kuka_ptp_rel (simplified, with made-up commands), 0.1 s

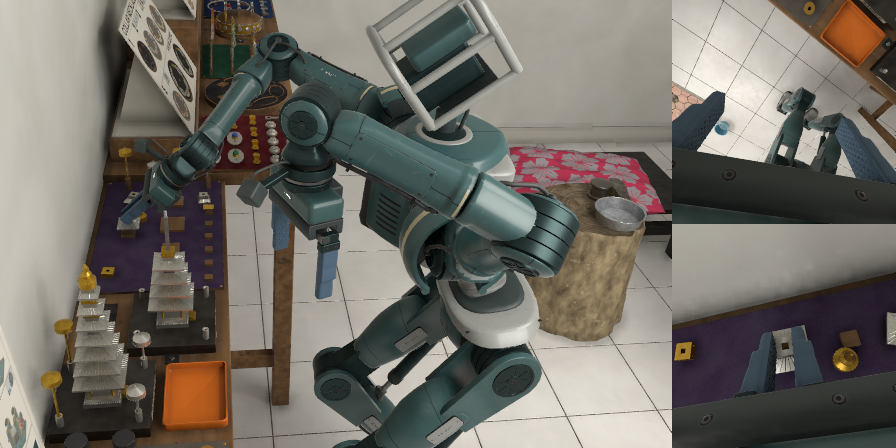R joints 110 39 -124 101 -129 50 84, 615 -195 51, 72 -1 -70, -1 -100 0, 17. L joints 3 127 27 97 -49 109 -136, 323 382 337, 2 3 -100, 37 -93 -2, 110. Torso joints 266. Base. Camera 423 1172 923, -15 -82 -55, -99 14 6

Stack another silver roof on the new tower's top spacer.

R: PTP_REL {A1 1.89, A2 -1.25, A3 1.20, A4 1.18, A5 2.34, A6 2.30, A7 0.14}
R: GRIP(0.0)
L: PTP_REL {A1 -0.06, A2 0.16, A3 0.09, A4 -0.23, A5 0.10, A6 0.10, A7 -0.09}
SET_torso({t1 -1.2})
